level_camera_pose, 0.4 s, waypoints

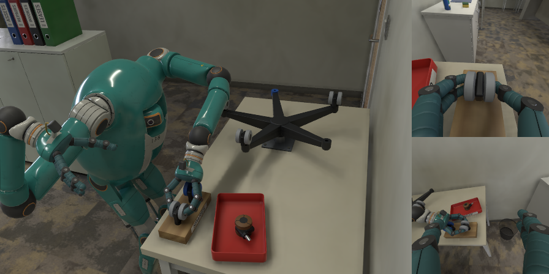R -314 485 681, 84 50 -21, -32 13 -94, 126, tips 0 -75 146, 12 74 147, -12 74 147. L -146 724 769, -32 59 -74, -92 0 39, 40, tips 0 27 144, 12 -30 146, -12 -30 146. Base. Camera 796, -5 53 85, 100 9 0
R421621420584550479468513406126t500500500i500500500m500500500 L464681442468559426408500539040t500500500i500500500m500500500 B500500500

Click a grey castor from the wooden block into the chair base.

L464680442468559426408500539025t500457476i500538485m500538484
